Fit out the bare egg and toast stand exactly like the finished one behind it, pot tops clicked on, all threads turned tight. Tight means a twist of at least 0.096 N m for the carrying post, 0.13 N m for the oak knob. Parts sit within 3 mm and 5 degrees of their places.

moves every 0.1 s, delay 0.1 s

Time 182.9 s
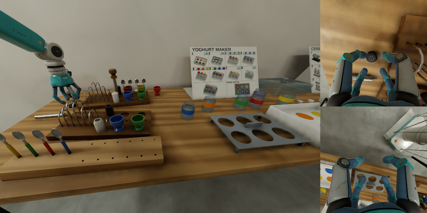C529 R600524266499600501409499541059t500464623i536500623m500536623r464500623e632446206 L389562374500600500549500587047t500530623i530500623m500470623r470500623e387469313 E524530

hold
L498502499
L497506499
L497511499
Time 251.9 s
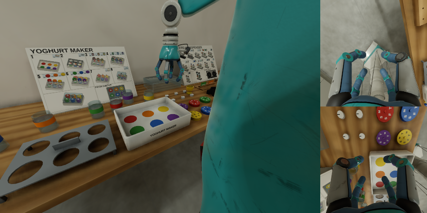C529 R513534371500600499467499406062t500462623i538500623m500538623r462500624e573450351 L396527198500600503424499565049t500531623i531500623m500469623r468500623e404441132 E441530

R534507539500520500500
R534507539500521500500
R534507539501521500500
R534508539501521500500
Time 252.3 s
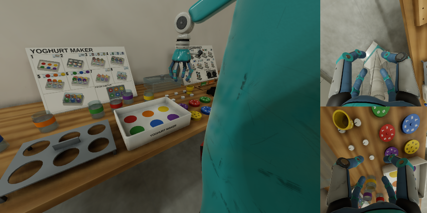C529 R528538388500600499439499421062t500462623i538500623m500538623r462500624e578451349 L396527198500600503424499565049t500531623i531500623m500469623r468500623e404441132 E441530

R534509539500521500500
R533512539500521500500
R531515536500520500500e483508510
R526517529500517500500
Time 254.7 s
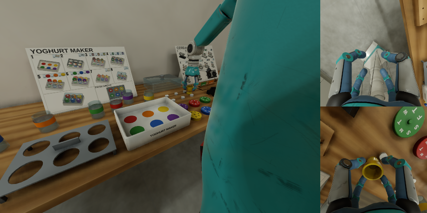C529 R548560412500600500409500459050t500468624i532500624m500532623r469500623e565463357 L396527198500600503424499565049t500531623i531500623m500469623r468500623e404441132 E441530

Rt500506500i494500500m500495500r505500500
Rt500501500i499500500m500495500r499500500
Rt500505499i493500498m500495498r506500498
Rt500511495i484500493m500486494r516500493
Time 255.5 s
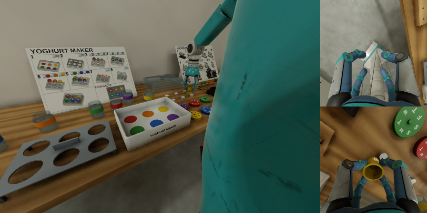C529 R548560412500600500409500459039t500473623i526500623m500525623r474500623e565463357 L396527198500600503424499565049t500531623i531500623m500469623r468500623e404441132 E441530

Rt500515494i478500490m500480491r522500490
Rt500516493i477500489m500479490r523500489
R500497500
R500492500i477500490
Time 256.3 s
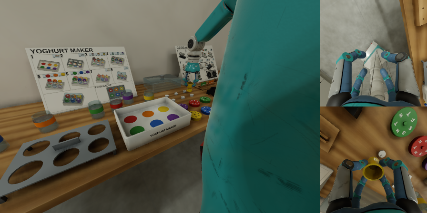C529 R548553411500600500410500456038t500474623i525500623m500525622r474500622e567460355 L396527198500600502424499565049t500531623i531500623m500469623r468500623e404441132 E441530

R485459482500488500500
R481457477500486500500
R480457475500485500500
R479458475500484500500
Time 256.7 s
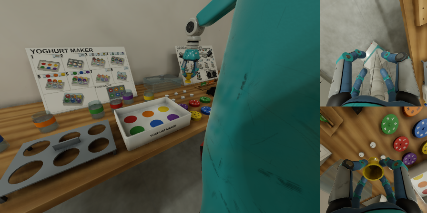C529 R541536403500600501420500440038t500474623i525500623m500525622r474500622e576452350 L396527198500600502424499565049t500531623i531500623m500469623r468500623e404441132 E441530

R479459474500484500500
R479459473499485500500
R479459474499486500500
R480463476500487500500
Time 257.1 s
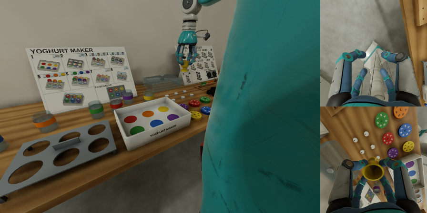C529 R531519392500600500436500423038t500474623i525500623m500525622r474500622e583449345 L396527198500600502424499565049t500531623i531500623m500469623r468500623e404441132 E441530

R483468479500488500500
R488477485499491500500
R493485491499495500500
R497493496500498500500
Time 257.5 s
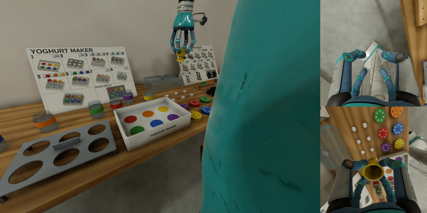C529 R524507385500600500449500414038t500474623i525500623m500525622r474500622e584447344 L396527198500600503424499565049t500531623i531500623m500469623r468500623e404441132 E441530

R499497498500499500500
hold
hold
hold
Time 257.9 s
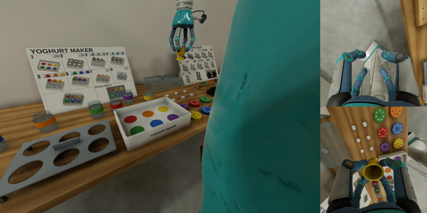C529 R524506384500600500450500414038t500474623i525500623m500525622r474500622e584447344 L396527198500600503424499565049t500531623i531500623m500469623r468500623e404441132 E441530

B501500503
B503500507
B505500514
B508500520
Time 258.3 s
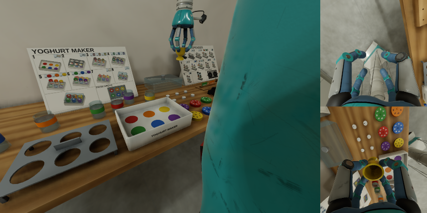C529 R524506384500600500450500414038t500474623i525500623m500525622r474500622e584447344 L396527198500600503424499565049t500531623i531500623m500469623r468500623e404441132 E441530

B510501526
R500499500 B512502531
R499499500 B514502535
R499499500 B516503539
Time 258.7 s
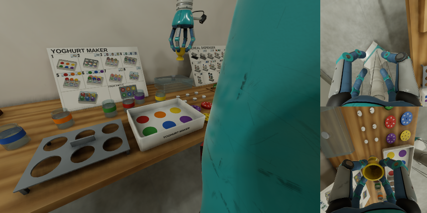C529 R524506384500600500450500414038t500474623i525500623m500525622r474500622e585447343 L396527198500600503424498565049t500531623i531500623m500469623r468500623e403441133 E441530

L501499499 B519504544
B521505546
B522506546
B524507547
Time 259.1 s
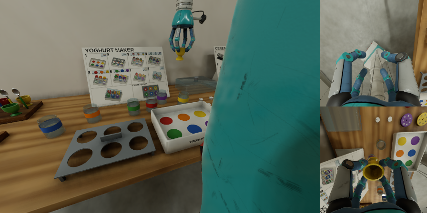C529 R524506384500600500450500414038t500474623i525500623m500525622r474500622e587447342 L397527198500600503424499565049t500531623i531500623m500469623r468500623e403441133 E441530

B526509545
B528510545
R499499500 B529511548
B531513551
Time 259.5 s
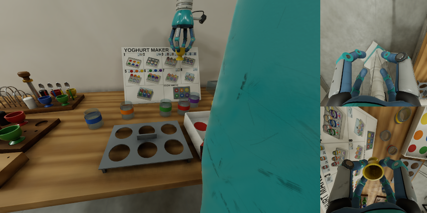C529 R524506384500600500450500414038t500474623i525500623m500525622r474500622e588447341 L396527198500600503424499565049t500531623i531500623m500469623r468500623e403441133 E441530

B532514554
R499498499 B532515557
L500499499 B533517559
B534519560
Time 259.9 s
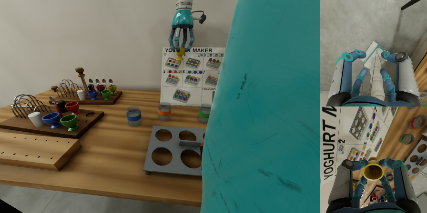C529 R523506384500600500450500414038t500474623i525500623m500525622r474500622e588447341 L396527198500600503424499565049t500531623i531500623m500469623r468500623e403441134 E441530

Ri477499489r523499490 B535521563
B535522566
B535524566
B535527566
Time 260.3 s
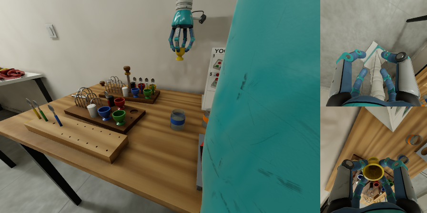C529 R523506384500600500450500414038t500474623i525500623m500525622r474500622e589447341 L396527198500600503424499565049t500531623i531500623m500469623r468500623e403441134 E441530

B536529566
R499499499 B536531567
L499499499 B535532568
B534535567
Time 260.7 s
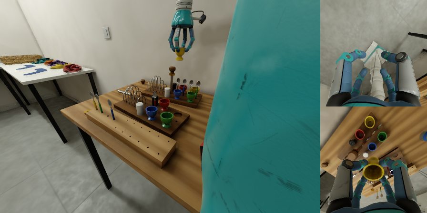C529 R523506384500600500450500414038t500474623i525500623m500525622r474500622e589447340 L396527198500600502424499565049t500531623i531500623m500469623r468500623e403441134 E441530

B535537563
B535539562
B536541562
Ri477499489r523499490 B537543560
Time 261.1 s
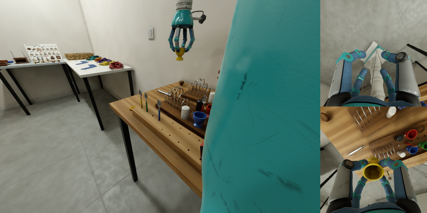C529 R523506384500600500450500414038t500474623i525500623m500525622r474500622e589447341 L396527198500600502424499565049t500531623i531500623m500469623r468500623e403441133 E441530

Ri477499489r523499490 B538545557
Ri477499489r523499490 B539546556
Ri477499489r523499490 B539547554
Ri477499489r523499490 B537548551
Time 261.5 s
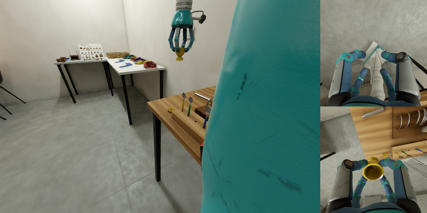C529 R523506384500600500450500414038t500474623i525500623m500525622r474500622e588447341 L396527198500600503424498565049t500531623i531500623m500469623r468500623e403441133 E441530

Ri477499489r523499490 B535549547
Ri477499489r523499490 B533551543
Ri477499489r523499490 B531552539
Ri477499489r523499490 B529553535
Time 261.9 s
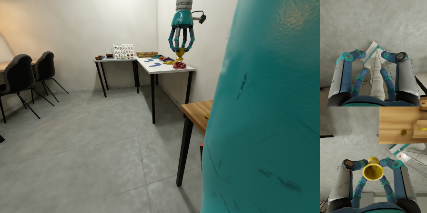C529 R523506384500600500450500414038t500474623i525500623m500525622r474500622e587447342 L396527198500600503424499565049t500531623i531500623m500469623r468500623e404441133 E441530

R501498499i477499489r523499490 L500499500 B527554531
Ri477499489r523499490 B524555526
Ri477499489r523499490 B522556522
Ri477499489r523499490 B520557517
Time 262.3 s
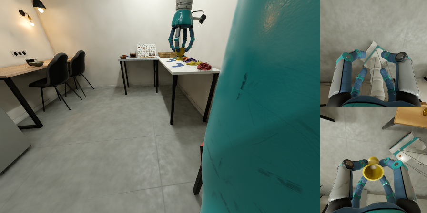C529 R523506384500600500450500414038t500474623i525500623m500525622r474500622e586447342 L396527198500600503424499565049t500531623i531500623m500469623r468500623e404441132 E441530

R501499500i477499489r523499490 B517558512
Ri477499489r523499490 B514559507
R502498499i477499489r523499490 B511560502
Ri477499489m499479490r523499490 B508561497
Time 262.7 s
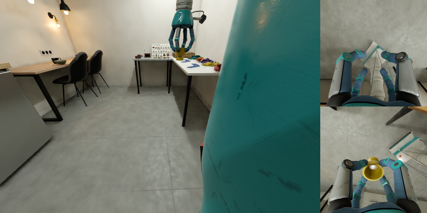C529 R523506384500600500450500414038t500474623i525500623m500525622r474500622e585447343 L396527198500600503424499565049t500531623i531500623m500469623r468500623e404441132 E441530

Ri477499489m499479490r523499490 B506561492
Ri477499489m499479490r523499490 B503562487
Ri477499489m499479490r523499490 L501498500 B500563481
Ri477499489m499479490r523499490 B499562483
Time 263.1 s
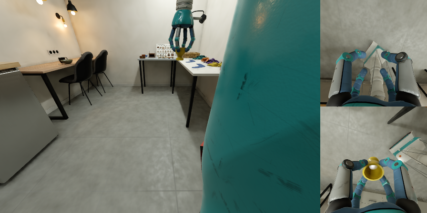C529 R524506383501600500450500413038t500474623i525500623m500525622r474500622e582447345 L396527198500600503424499565049t500531623i531500623m500469623r468500623e406441130 E441530

Ri477499489m499479490r523498490 B498560499
Ri477498489m499479490r523498490 B499560500
Ri477498489m499479490r523498490 B501560487
R503499500i477498489m499479490r523498490 B503560475
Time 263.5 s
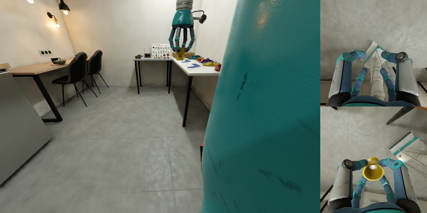C529 R524506383500600500450500414038t500474623i525500623m500525622r474500622e585447344 L396527198500600502424499565049t500531623i531500623m500469623r468500623e405441132 E441530

Ri477498489m499479490r523498490 B503560460
Ri477498489m499479490r523498490 L500499500 B503560447
R503499500i477498489m499479490r523498490 B503558448
Ri477498489m499479490r523498490 B504556455
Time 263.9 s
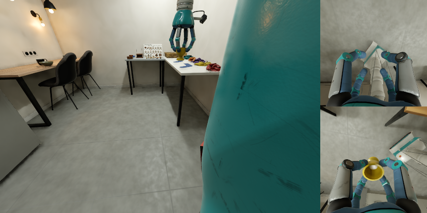C529 R524506384500600500450500414038t500474623i525500623m500525622r474500622e582447345 L396527198500600503424498565049t500531623i531500623m500469623r468500623e405441131 E441530

R499498499500500500500i477498489m499479490r523498490 B505556446
Ri477498489m499479490r523498490 L500499500 B506555431
R504499500i477498489m499479490r523498490 B507553427
Ri477498489m499479490r523498490 L501499501 B507551430
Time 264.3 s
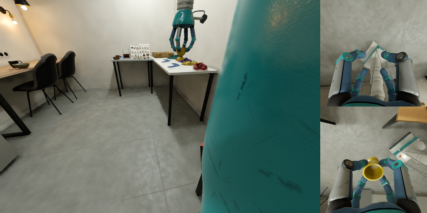C529 R524506384500600500449500414038t500474623i525500623m500525622r474500622e582447345 L396527198500600503424498565049t500531623i531500623m500469623r468500623e405441130 E441530

Ri477498489m499479490r523498490 B508550419
Ri477498489m499479490r523498490 B509549412
R502498500i477498489m499479490r523498490 L501498500 B510546409
Ri477498489m499479490r522498490 B511544407
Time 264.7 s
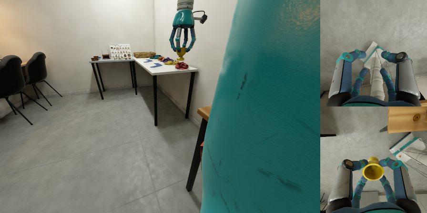C529 R524506384500600500450500414038t500474623i525500623m500525622r474500622e581447345 L396527198500600503424498565049t500531623i531500623m500469623r468500623e406441130 E441530

Ri477498489m499479490r522498490 B512542403
Ri477498489m499479490r523498490 L500499501 B512540398
R501499500i477498489m499479490r523498490 B513538396
Ri477498489m499479490r523498490 B514535396
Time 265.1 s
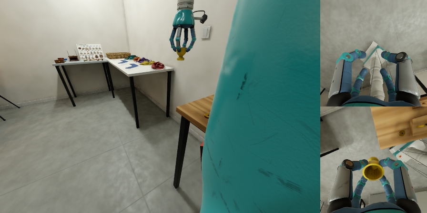C529 R525506384500600500450500414038t500474623i525500623m500525622r474500622e581447346 L396527199500600503424499565049t500531623i531500623m500469623r468500623e407441129 E441530

Ri477498489m499479490r522498490 B515533394
R500499501i477498489m499479490r522498490 L500499500500501500500 B516531389
Ri477498489m499479490r522498490 L500499500 B517529388
Ri477498489m499479490r523498490 L500499500 B518526387
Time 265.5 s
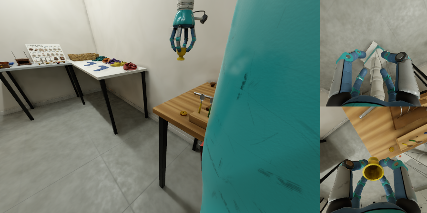C529 R525506384500600500450500414038t500474623i525500623m500525622r474500622e581447346 L396527199500600503424498565049t500531623i531500623m500469623r468500623e407441129 E441530

Ri477498489m499479490r523498490 B519524386
Ri477498489m499479490r522498490 B519522383
R501499500i477498489m499479490r522498490 B520519382
Ri477498489m499479490r522498490 L501499500 B520516385
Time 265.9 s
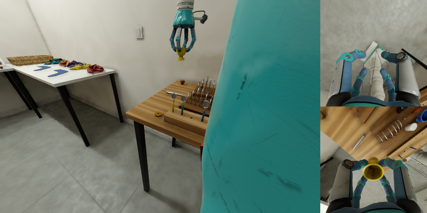C529 R525506384500600500450500414038t500474623i525500623m500525622r474500622e581447346 L396527199500600503424499565049t500531623i531500623m500469623r468500623e407441129 E441530

Ri477498489m499479490r522498490 B520514384
Ri477498489m499479490r522498490 B520512382
Ri477498489m499479490r522498490 B519509383
Ri477498489m499479490r522498490 B518506385
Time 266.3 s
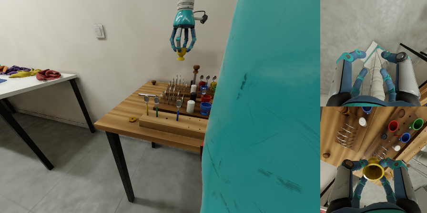C529 R525506384500600500450500414038t500474623i525500623m500525622r474500622e581447346 L396527199500600503424498565049t500531623i531500623m500469623r468500623e408441129 E441530

Ri477498489m499479490r522498490 B517503391
Ri477498489m499479490r522498490 B516500398
Ri477498489m499479490r522498490 B516497403
Ri477498489m499479490r522498490 B517495409
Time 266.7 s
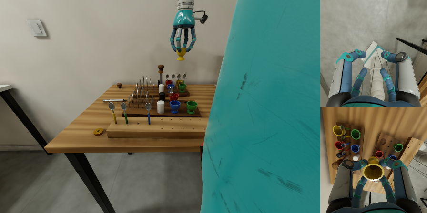C529 R525506384500600500450500414038t500474623i525500623m500525622r474500622e584447344 L396527199500600503424498565049t500531623i531500623m500469623r468500623e404441133 E441530

Ri477498489m499479490r522498490 B517492415
R499499501i477498489m499479490r522498490 B517490421
Ri477498489m499479490r522498490 B516487430
Ri477498489m499479490r522498490 B516485441
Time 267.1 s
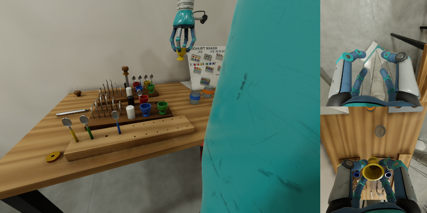C529 R525506384500600500449500414038t500474623i525500623m500525622r474500622e581447346 L396527199500600503424498565049t500531623i531500623m500469623r468500623e407441129 E441530

Ri477498489m499479490r522498490 L501499499500499500500 B515483447
Ri477498489m499479490r522498490 B515481448
R500498500i477498489m499479490r522498490 B514480450
Ri477498489m499479490r522498490 B513478453
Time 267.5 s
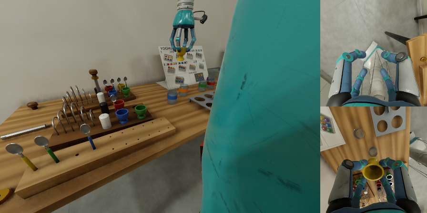C529 R524506384500600500450500414038t500474623i525500623m500525622r474500622e584447344 L396527199500600503424499565049t500531623i531500623m500469623r468500623e404441132 E441530

Ri477498489m499479490r522498490 B512476456
Ri477498489m499479490r522498490 B511474459
Ri477498489m499479490r522498490 B510472463
R500499500i477498489m499479490r522498490 B508471466
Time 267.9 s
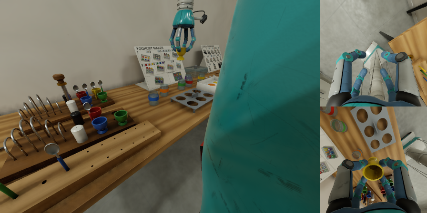C529 R524506384500600500450500414038t500474623i525500623m500525622r474500622e582447345 L396527199500600503424499565049t500531623i531500623m500469623r468500623e406441130 E441530

Ri477498489m499479490r522498490 B507469469
Ri477498489m499479490r522498490 B507468473
R499499500i477498489m499479490r522498490 B506466477
Ri477498489m499479490r522498490 B505465481
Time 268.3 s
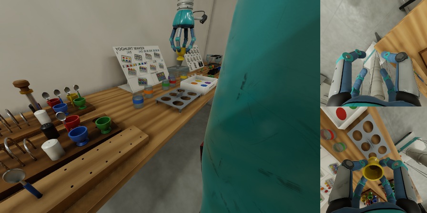C529 R524506384500600500450500414038t500474623i525500623m500525622r474500622e582447345 L396527199500600503424499565049t500531623i531500623m500469623r468500623e406441130 E441530

Ri477498489m499479490r522498490 B504464485
Ri477498489m499479490r522498490 B502463490
Ri477498489m499479490r522497490 B501462494
Ri477498489m499479490r522497490 B500461494
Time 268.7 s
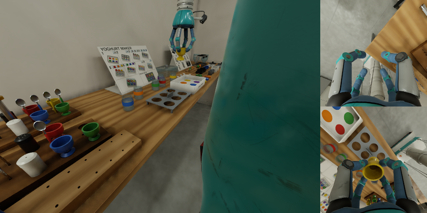C529 R524506384500600500450500414038t500474623i525500623m500525622r474500622e584447344 L396527199500600502424499565049t500531623i531500623m500469623r468500623e405441131 E441530

Ri477497489m499479490r522497490 B500461496
Ri477497490m499479491r522497491 B499460495
Ri477497490m499479491r522497491 B499460496
Ri477497489m499479490r522497490 B499460496
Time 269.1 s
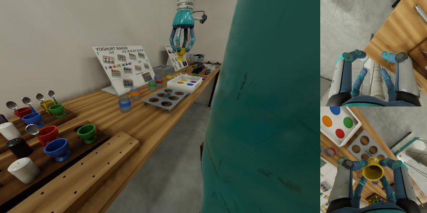C529 R524506384500600500450500414038t500474623i525500623m500525622r474500623e584447344 L396527199500600502424499565049t500531623i531500623m500469623r468500623e404441132 E441530

Ri477497489m499479490r523497490
Ri477497489m499479490r523497490 L501498499
Ri477497489m499479490r523497490
Ri477497489m499479490r522497490
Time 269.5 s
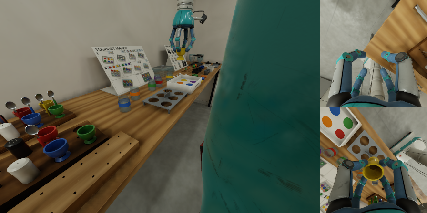C529 R524506384500600500450500414038t500474623i525500623m500525622r474500623e584447344 L396527199500600503424499565049t500531623i531500623m500469623r468500623e404441132 E441530

Ri477497489m499479490r522497490
Ri477497489m499479490r523497490
Ri477497489m499479490r523497490
Ri477497489m499479490r523497490
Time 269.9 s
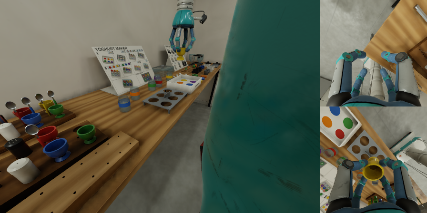C529 R524506384500600500450500414038t500474623i525500623m500525622r474500623e584447344 L396527199500600503424499565049t500531623i531500623m500469623r468500623e404441132 E441530

Ri477497489m499479490r522497490
Ri477497489m499479490r522497490
Ri477497490m499479490r523497490 B500500501 E506500
Ri477497490m498479490r523497490 E526500
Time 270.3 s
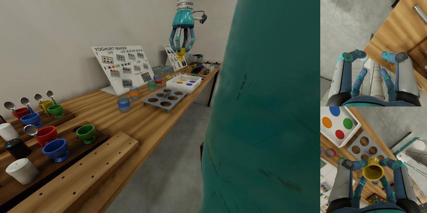C529 R524506384500600500450500414038t500474623i525500623m500525622r474500623e584447344 L396527199500600503424499565049t500531623i531500623m500469623r468500623e404441132 E441530

Ri477497489m498479490r523497490 E556500
Ri477497489m498479490r522497490 E590500
Ri477497489m498479490r522497490 E618500
Ri477497490m498479491r523497490 E635500
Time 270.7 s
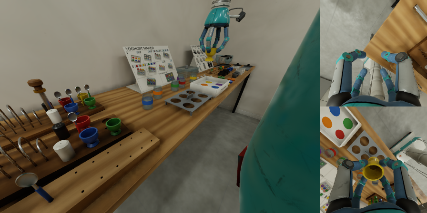C529 R563506373500600500429500429038t500474623i525500623m500525622r474500623e611447319 L393527226501600502443499582049t500531623i531500623m500469623r468500623e383441159 E456530

Ri477497490m498479491r523497490 E639500
Ri477497489m498479490r523497490 E629500
Ri477497489m498479490r522497490 E606500
Ri477497489m498479490r522497490 E572500
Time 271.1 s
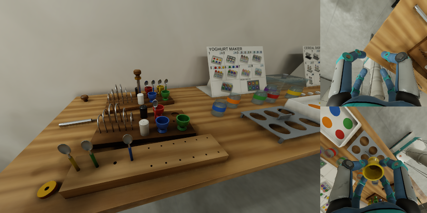C529 R632506313500600500402500480038t500474623i525500623m500525622r474500623e643447242 L409527284502600501497499600049t500531623i531500623m500469623r468500623e365441234 E489530

Ri477497489m498479490r523497490
Rt500516493i477497490m498479491r523497490
Ri477497490m498479491r523497490
Ri477497490m498479491r523497490
